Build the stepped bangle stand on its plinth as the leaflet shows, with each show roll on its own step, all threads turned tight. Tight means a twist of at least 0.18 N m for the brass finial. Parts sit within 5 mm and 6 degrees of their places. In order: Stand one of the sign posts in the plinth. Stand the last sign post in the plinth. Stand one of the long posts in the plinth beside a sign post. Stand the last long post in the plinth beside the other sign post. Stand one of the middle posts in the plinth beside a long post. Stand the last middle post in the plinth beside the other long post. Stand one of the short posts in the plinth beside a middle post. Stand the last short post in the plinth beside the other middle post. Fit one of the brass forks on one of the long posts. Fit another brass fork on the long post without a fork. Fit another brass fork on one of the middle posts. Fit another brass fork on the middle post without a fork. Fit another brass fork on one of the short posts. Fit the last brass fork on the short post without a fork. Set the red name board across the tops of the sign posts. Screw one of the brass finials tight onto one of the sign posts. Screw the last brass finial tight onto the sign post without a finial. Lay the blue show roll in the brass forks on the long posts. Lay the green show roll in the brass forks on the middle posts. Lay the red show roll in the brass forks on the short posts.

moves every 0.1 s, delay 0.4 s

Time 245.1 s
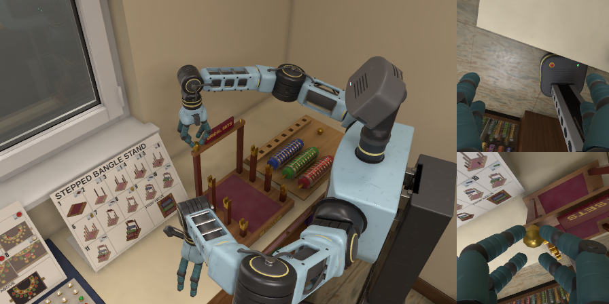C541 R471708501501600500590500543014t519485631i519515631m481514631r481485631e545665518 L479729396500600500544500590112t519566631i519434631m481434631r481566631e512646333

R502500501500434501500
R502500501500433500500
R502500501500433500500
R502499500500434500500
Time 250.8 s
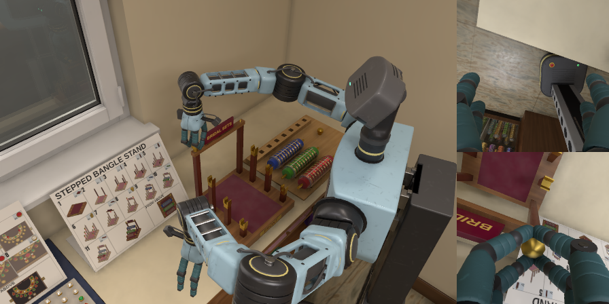C541 R471713501500600500454500411000t519494630i519506630m481507630r481494630e545666519 L478729396500600500544500590112t519566631i519434631m481434631r481566631e512646333

hold
hold
hold
R502499501
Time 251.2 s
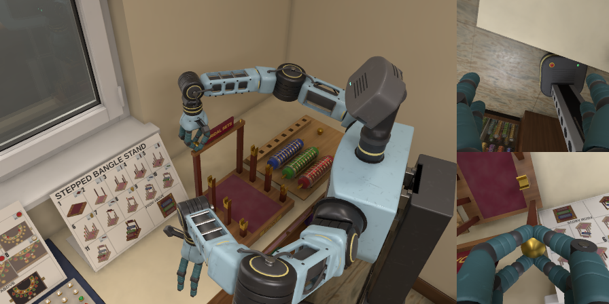C541 R471713501500600500413500450000t519494630i519506630m481507630r481494630e545666519 L479729396500600500544500590112t519566631i519434631m481434631r481566631e512646333

hold
Rt499505497i500490495m500491496r500509495
R502499500t499500499i500497498m500498498r500502498
Rt499493500i500506500m500505500r500494500
Rt500491501i500509501m500508501r500492501
Rt500491501i500510501m500508501r500491501
Rt500495501i500508501m500507501
Rt500499501
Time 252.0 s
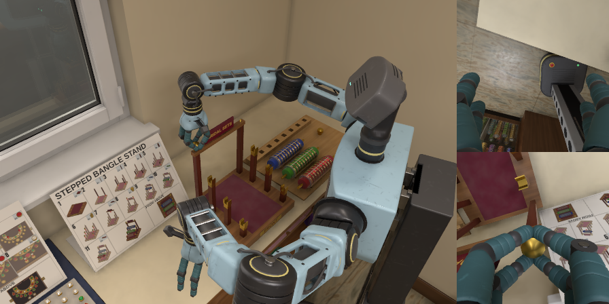C541 R471713501500600500413500451000t519493630i519507630m481508630r481493630e545666519 L479729396500600500544500590112t519566631i519434631m481434631r481566631e512646333

Rt500501500i500502500m500502500r500499500
R502494501i500499500m500499500r500501500
R502485501i500498500m500498500r500501500
R502481500500489500500
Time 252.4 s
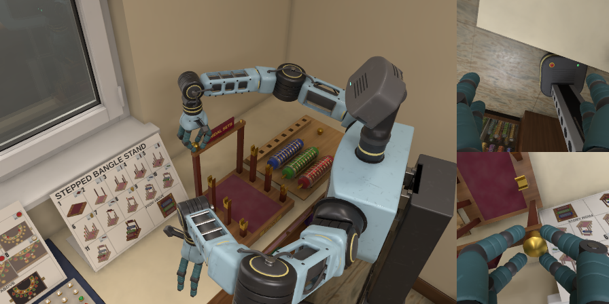C541 R471713501500600500413500451016t519484631i519516631m481516631r481485631e545665519 L479729396500600500544500590112t519566631i519434631m481434631r481566631e512646333

R502486500500468500500
R502493501500450500500
R502498501500439500500
R502500501499435500500
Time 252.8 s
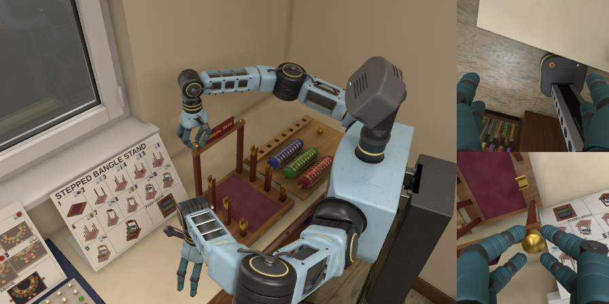C541 R471710501500600500413500451015t519485631i519516631m481516631r481485631e545665518 L478729396500600500544500590112t519566631i519434631m481434631r481566631e512646333

R502500500499434500500
R502500500500434500500
R502499500500434501500
R502499500500434501500
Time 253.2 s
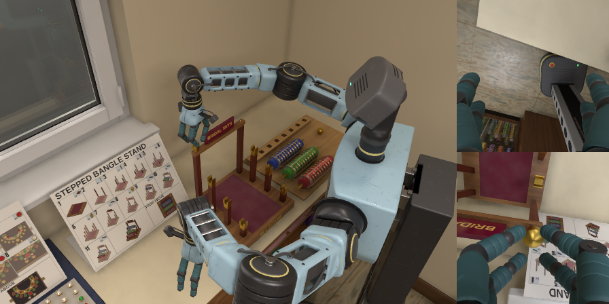C541 R471707501500600500452500412014t519485631i519515631m481515631r481485631e545664518 L479729396500600500544500590112t519566631i519434631m481434631r481566631e512646333

R502499501500434500500
R502500501500434500500
R502500501500433500500
R502500500500433500500
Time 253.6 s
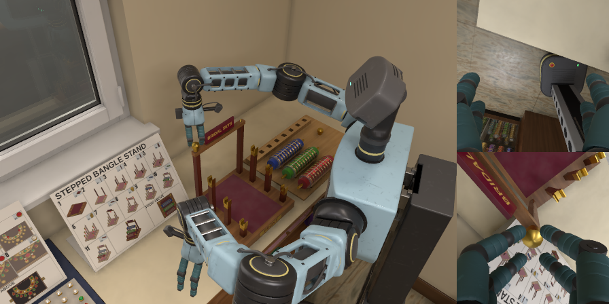C541 R471708501500600500527500404014t519485631i519515631m481515631r481485631e545664518 L479729396500600500544500590112t519566631i519434631m481434631r481566631e512646333

R502500500500434501500
R502499500500434501500
R502499501500434501500
R502499501500434500500
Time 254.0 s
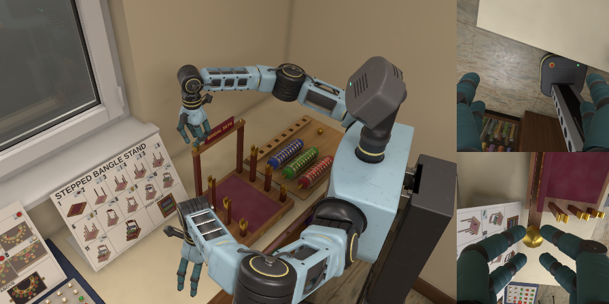C541 R471708501501600500587499450014t519485631i519515631m481515631r481485631e545665518 L479729396500600500544500590112t519566631i519434631m481434631r481566631e512646333

R502500501500434500500
R502500500499434500500
R502499500499434500500
R502499500500434500500
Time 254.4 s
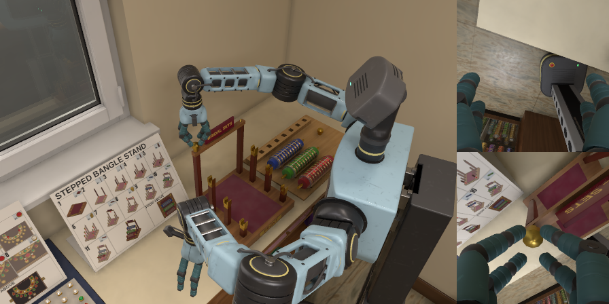C541 R471707501500600500597500525014t519485631i519515631m481515631r481485631e545665518 L479729396500600500544500590112t519566631i519434631m481434631r481566631e512646333

R502499501500434501500
R502500501500434501500
R502500501499434500500
R502500501500433500500
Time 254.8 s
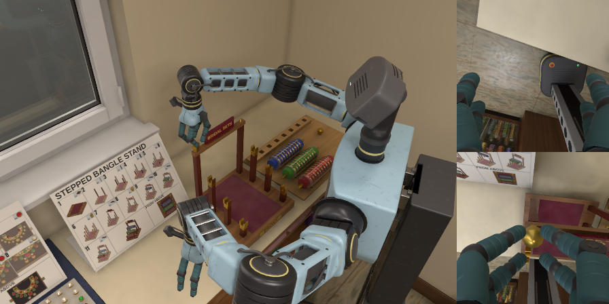C541 R471708501501600500552500585014t519485631i519515631m481515631r481485631e545666518 L479729396500600500544500590112t519566631i519434631m481434631r481566631e512646333

R502499500500433500500
R502499500500434500500
R502499500499434500500
R502505501499445500500
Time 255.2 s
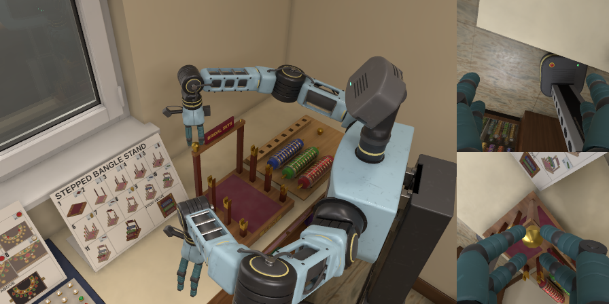C541 R471708501500600500478500598014t519485631i519515631m481515631r481485631e545666518 L479729396500600500544500590112t519566631i519434631m481434631r481566631e512646333

R503514501500466500500
R503518501500485500500
hold
hold
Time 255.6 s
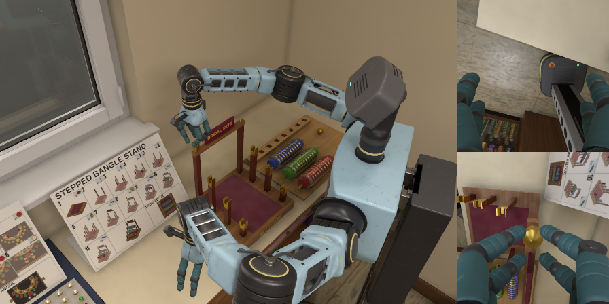C541 R471707501500600500416500555014t519485631i519515631m481515631r481485631e545666518 L479729396500600500544500590112t519566631i519434631m481434631r481566631e512646333

R502501500
R502500500
hold
Rt500505500i500494500m500495500r500505500
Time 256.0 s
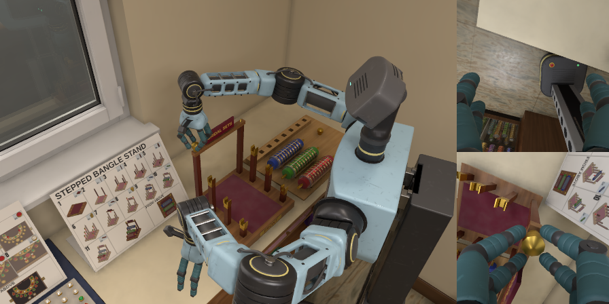C541 R471712501500600500407500536014t519485631i519515631m481515631r481485631e545669519 L479729397500600500544500590112t519566631i519434631m481434631r481566631e512646333

hold
Rt500505500i500494500m500495500
Rt500505500i500494500m500495500r500505500
Rt500505500i500494500m500495500r500505500
Rt500501499i500497498m500498499r500502499
Rt500503498i500493496m500493497r500507497
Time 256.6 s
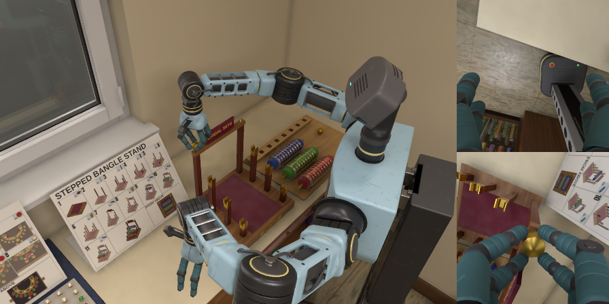C541 R471713501500600500407501536007t519489631i519512631m481512631r481488631e545669519 L479729396500600500544500590112t519566631i519434631m481434631r481566631e512646333

Rt500506496i500489494m500488494r500511494
R502499501500503500500t500507497i500488494m500487494r500512494
R502499500500521500500t500507497i500488494r500512494
R502499500500542500500r500511495
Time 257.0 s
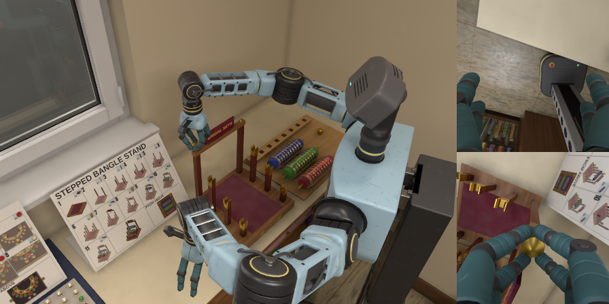C541 R471712501500600500407501536000t519492631i519508631m481510632r481490631e545669519 L479729396500600500544500590112t519566631i519434631m481434631r481566631e512646333

R502499500500557500500
R502499501500564500500i500489495
R502499501501566500500
R502499501501567500500
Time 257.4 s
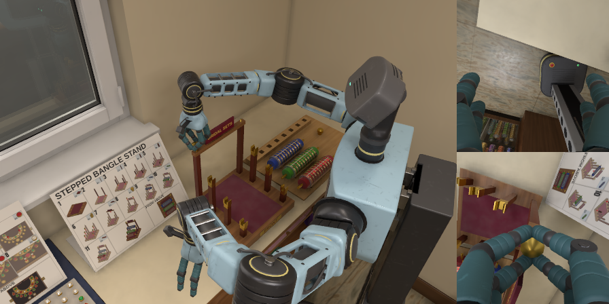C541 R471713501501600500412501548000t519493630i519506630m481506630r481493630e545669519 L478729396500600500544500590112t519566631i519434631m481434631r481566631e512646333

R502499500501566500500
R502499500500566500500
R502499500500566500500
R503499500500567500500
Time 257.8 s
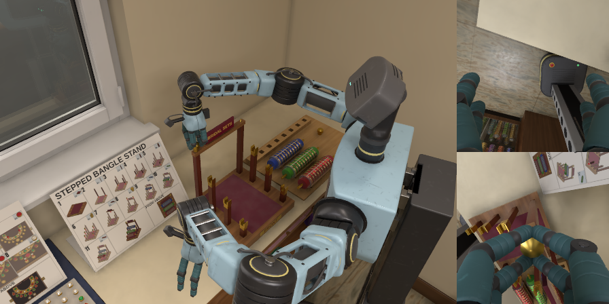C541 R471713501501600500466500594000t519493630i519506630m481506630r481493630e545669519 L479729396500600500544500590112t519566631i519434631m481434631r481566631e512646333

R503499501501567500500
R502499501501567500500
R502499500500566500500e500495498
R502499500500566500500
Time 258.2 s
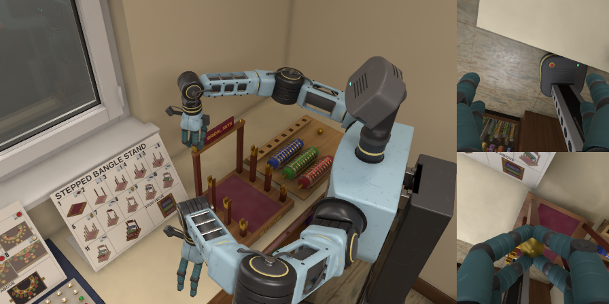C541 R471713501501600500542500591000t519493630i519506630m481506630r481493630e545669519 L479729396500600500544500590112t519566631i519434631m481434631r481566631e512646333

R502499500500566500500
R502499501500566500500
R502499501500567500500
R502499500500567500500
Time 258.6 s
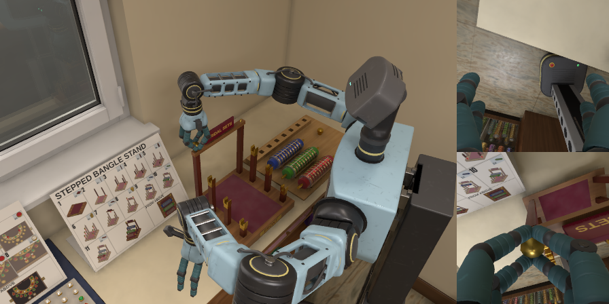C541 R471713501501600500593500536000t519493630i519506630m481506630r481493630e545668519 L479729396500600500544500590112t519566631i519434631m481434631r481566631e512646333

R502499500500567500500
R502499500500566500500
R502498500500566500500
R502498501500566500500
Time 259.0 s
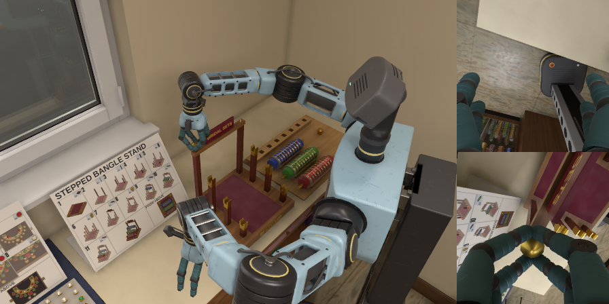C541 R471713501500600500592500460000t519493630i519506630m481506630r481493630e545667519 L479729396500600500544500590112t519566631i519434631m481434631r481566631e512646333

R502499501500566500500
R502499501500563500500
R503499500500545500500
R503498500500525500500
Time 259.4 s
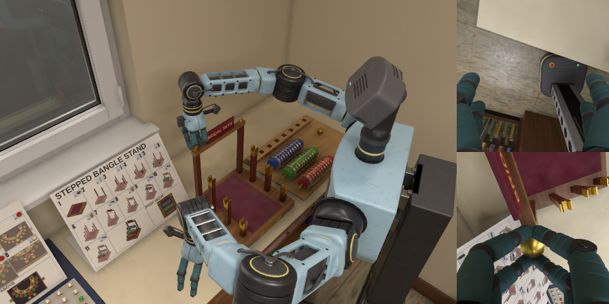C541 R471713501500600500538500407000t519493630i519506630m481506630r481493630e545667519 L479729396500600500544500590112t519566631i519434631m481434631r481566631e512646333

hold
R502498501
hold
hold
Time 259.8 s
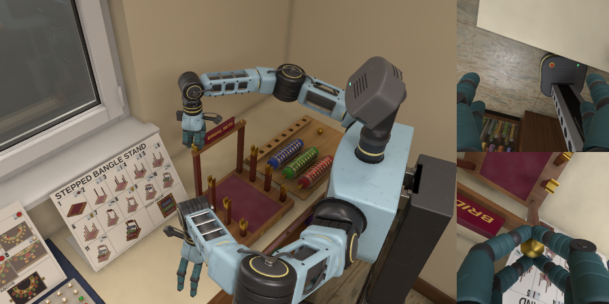C541 R471713501500600500475500403000t519493630i519505630m481507630r481495629e545666519 L479729396500600500544500590112t519566631i519434631m481434631r481566631e512646333

R503499500500517500500
R502499500500533500500
R502498501500546500500m500489495
R502498501500547500500
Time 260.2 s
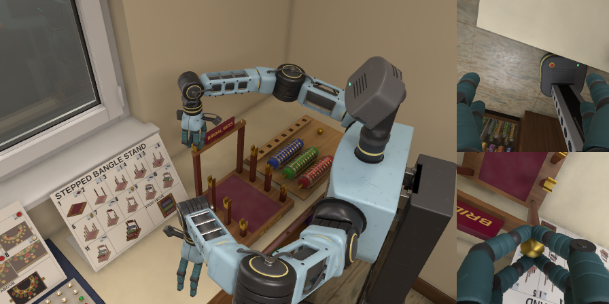C541 R471713501500600500471500404000t519493630i519505630m481507630r481495629e545666519 L478729396500600500544500590112t519566631i519434631m481434631r481566631e512646333

R502498501500535500500
hold
hold
R503498500r500506497
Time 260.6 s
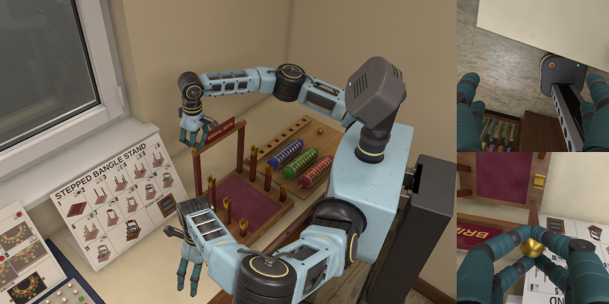C541 R471713501500600500439500421000t519492630i519503630m481508630r481496629e545666519 L479729396500600500544500590112t519566631i519434631m481434631r481566631e512646333

hold
hold
hold
hold
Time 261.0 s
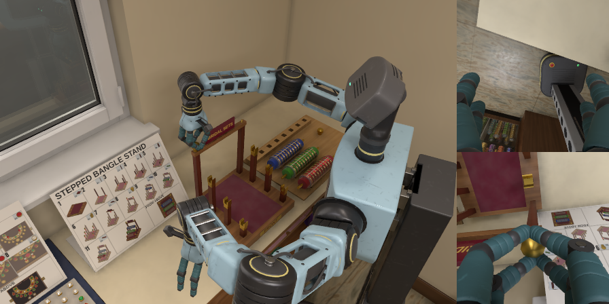C541 R471713501501600500423500437000t519492630i519503629m481509631r481497628e545666519 L478729396500600500544500590112t519566631i519434631m481434631r481566631e512646333

hold
R503497500
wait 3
Rt499504498i500498498m500493496r500500499
Rt499496500i500508500m500502499r500491501
Rt500491500i500515501m500509500r500485502
Rt500491501i500517502m500509501r500483503
Ri500517503r500482504
Ri500509501
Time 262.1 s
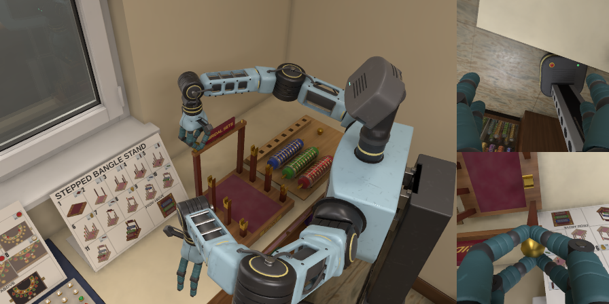C541 R471713501501600500423500437000t519491630i519503629m481509631r481497629e546666519 L478729397500600500544500590112t519566631i519434631m481434631r481566631e512646333

Ri500502500r500497500
Ri500499500r500501500
Ri500498500
Rr500502500
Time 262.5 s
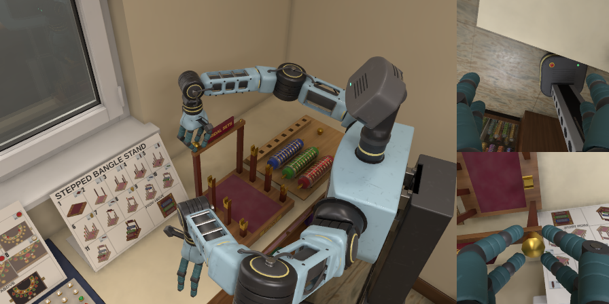C541 R471712501500600500422500437021t519482631i519519631m481518631r481481631e546665519 L479729396500600500544500590112t519566631i519434631m481434631r481566631e512646333

hold
hold
hold
hold
hold
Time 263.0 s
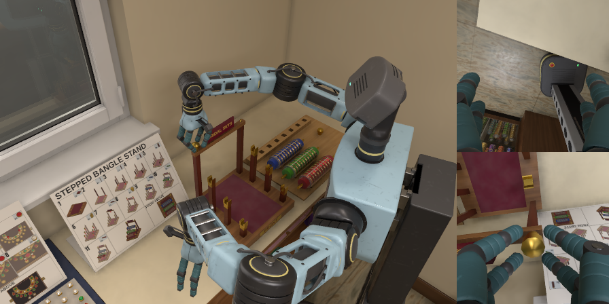C541 R471712501501600500422500437021t519482631i519519631m481518631r481481631e545665519 L478729396500600500544500590112t519566631i519434631m481434631r481566631e512646333

hold
R501501501
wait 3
R502499500
hold
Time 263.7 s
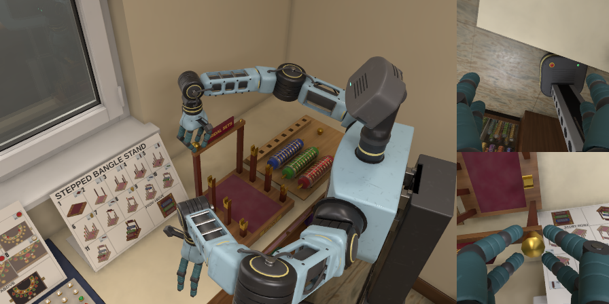C541 R471713501501600500422500437021t519482631i519519631m481518631r481481631e545665519 L479729396500600500544500590112t519566631i519434631m481434631r481566631e512646333

R502497500t500498500i500501500m500502500r500499500
R502488500
R504477502
R510470507500495500500
R518471515500490500500
R528480523500483500500
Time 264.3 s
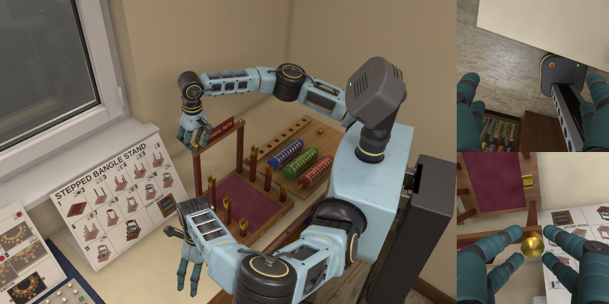C541 R471712501501600500422500437022t519481631i519519631m481519631r481481631e545665518 L479729396500600500544500590112t519566631i519434631m481434631r481566631e512646333

R535489529500479500500
R538496532500477500500
R539499533500476500500
R540500533500476499500
